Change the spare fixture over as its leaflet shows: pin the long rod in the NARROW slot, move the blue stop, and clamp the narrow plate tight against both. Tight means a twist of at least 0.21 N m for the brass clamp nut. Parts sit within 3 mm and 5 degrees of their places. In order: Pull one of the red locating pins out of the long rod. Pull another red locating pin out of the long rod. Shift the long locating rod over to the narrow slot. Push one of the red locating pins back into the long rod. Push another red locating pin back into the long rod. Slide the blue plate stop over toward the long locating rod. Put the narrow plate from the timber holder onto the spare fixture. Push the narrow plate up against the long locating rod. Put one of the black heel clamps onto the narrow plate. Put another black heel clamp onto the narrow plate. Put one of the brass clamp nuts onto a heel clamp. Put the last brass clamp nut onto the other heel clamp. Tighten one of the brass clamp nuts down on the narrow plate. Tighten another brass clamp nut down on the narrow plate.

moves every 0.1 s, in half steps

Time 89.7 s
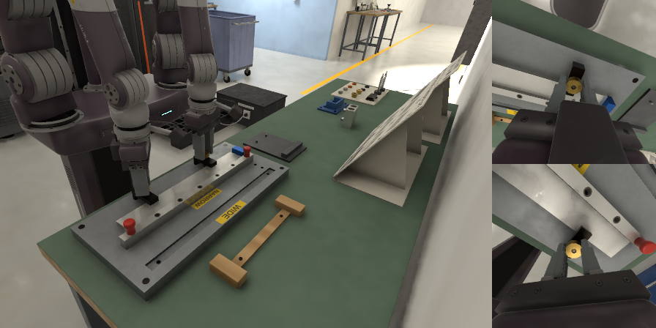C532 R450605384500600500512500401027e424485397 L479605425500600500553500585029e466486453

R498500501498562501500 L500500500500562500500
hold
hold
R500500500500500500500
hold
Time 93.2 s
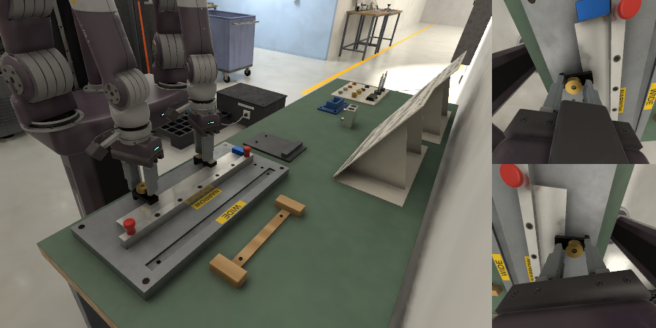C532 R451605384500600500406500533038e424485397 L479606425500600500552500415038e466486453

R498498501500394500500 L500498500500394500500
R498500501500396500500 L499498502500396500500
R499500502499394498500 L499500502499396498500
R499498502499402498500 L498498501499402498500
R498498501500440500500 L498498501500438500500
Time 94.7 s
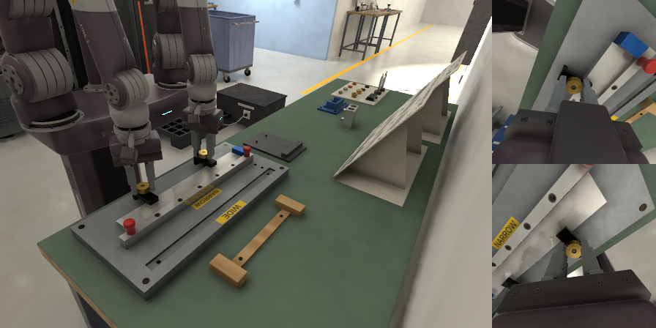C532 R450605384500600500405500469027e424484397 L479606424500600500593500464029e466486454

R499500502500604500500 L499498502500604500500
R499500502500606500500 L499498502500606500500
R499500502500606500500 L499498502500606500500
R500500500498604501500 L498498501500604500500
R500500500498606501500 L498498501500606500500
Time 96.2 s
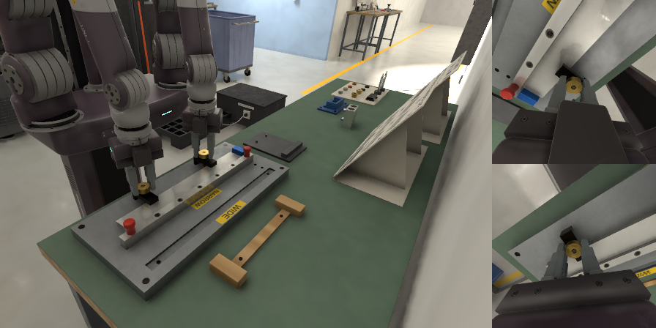C532 R450605384499600500582500557027e424485397 L479606424500600500400500508029e466486454

R500500500498606499500 L498498501500606500500
R500500500500604500500 L498498501500606500500
R500500500500604500500 L498498501500606500500
R500500500500606500500 L498498501501606502500
R500498500498606501500 L498498501501604502500
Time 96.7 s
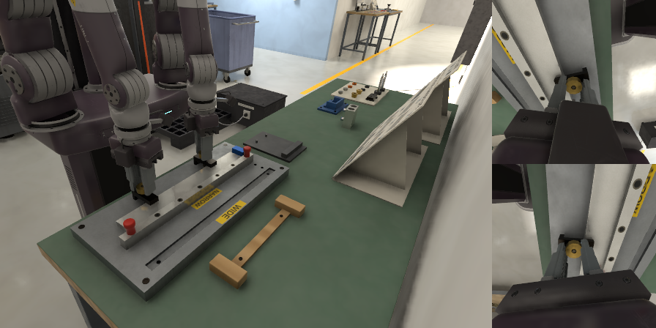C532 R450605384500600500589500454027e424485397 L479606424500600500460500592029e466486453

R498498501498606501500 L498498501500606500500
R498498501498604499500 L498498501500604500500
R498498501498606499500 L498498501500606500500
R498500501498604501500 L498498501500604500500
R498500501500598500500 L500498500500598500500
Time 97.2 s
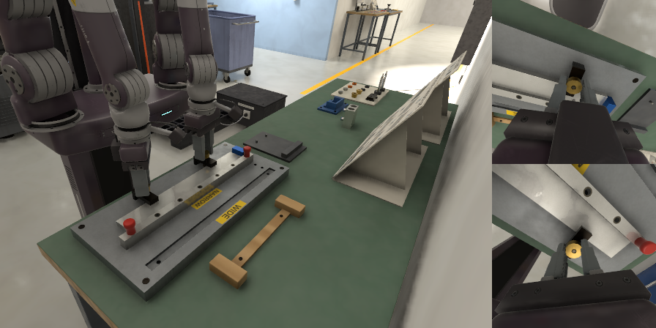C532 R450605384500600500512500401027e424485397 L479606424500600500553500585029e466486453

R498498501500562500500 L500498500500562500500
hold
hold
hold
R498498501500500500511 L498498501498500501510
L498498501498500501509
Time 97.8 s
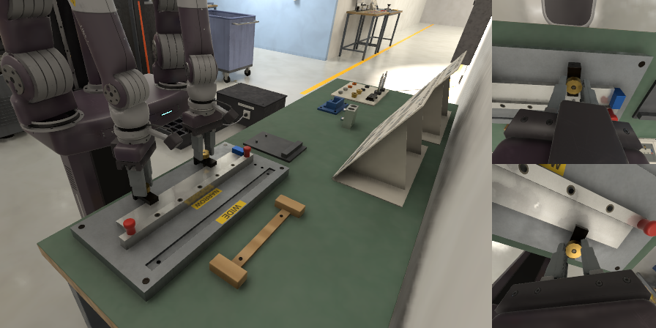C532 R450605384500600500494500400027e424485397 L479606424500600500568500573029e466486453

L499498502
hold
R501500502500476500500 L499500502500476500500
R501500502500434500500 L499500502500434500500
R499498502500406500500 L501498502502406499500
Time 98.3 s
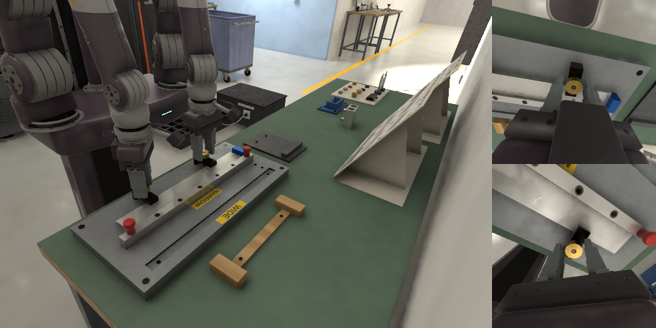C532 R450605384500600500516500401038e424485397 L479606425500600500550501587038e466486454

R498498501499396498500 L500498500502396499500
R498498501499394498500 L498498501500394500500
R499498502500396500500 L498500501499396498500
R499498502501396502500 L499500502499396498500
R498500501500394500500 L499498502500394500500
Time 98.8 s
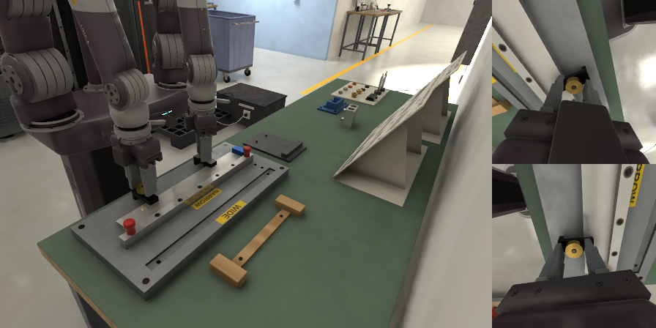C532 R450605384500600500586500449038e424485397 L479606424500600500465500594038e466486453

R500500500500396500500 L499498502500396500500
R499498502500394500500 L498498501500394500500
R499498502500394500500 L498498501500394500500
R498498501500396500500 L500498500500396500500
R498498501501396502500 L500500500500396500500
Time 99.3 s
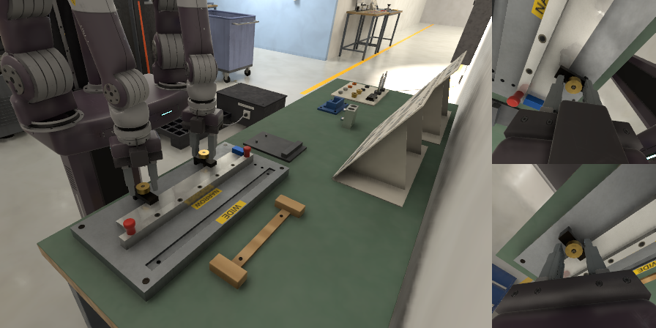C532 R450605384500600500586500552038e424485397 L479606424500600500401500514038e466486454

R498500501501394502500 L499500502500394500500
R501500502500396500500 L499498502500396500500
R501498502500394500500 L499498502500394500500
R499498502500394500500 L498498501500394500500
R498498501500394500500 L498498501500394500500
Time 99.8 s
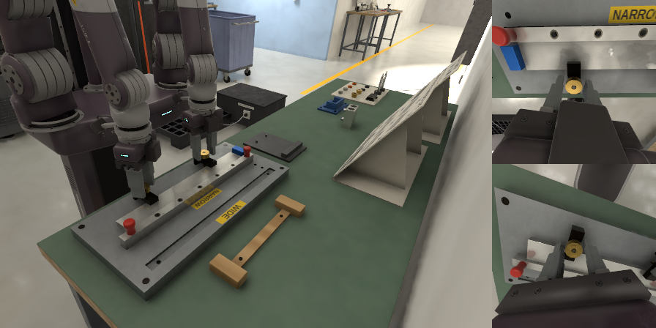C532 R451605384500600500504500600038e424485397 L479606425500600500434500425038e466486454

R498498501500394500500 L498498501500394500500
R498498501500396500500 L499500502500394500500
R499500502500396500500 L501500502499396498500
R499500502500396500500 L500498500499396498500
R498498501500394500500 L498498501500394500500
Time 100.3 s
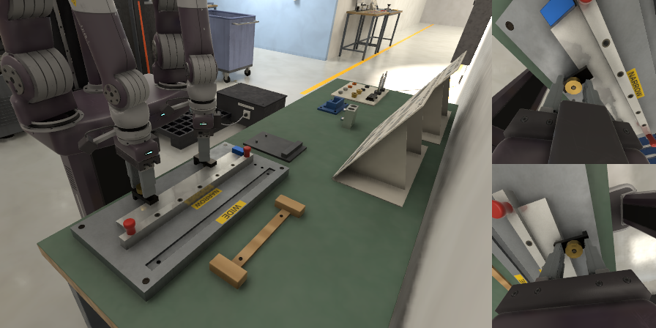C532 R450605384500600500420500560038e424485397 L479606424500600500525500403038e466486454

R498498501500394500500 L498498501500394500500
R499498502500394500500 L499498502500394500500
R499498502500394500500 L499498502499396498500
R500498500500396500500 L499500502499396498500
R500498500500394500500 L498500501500394500500
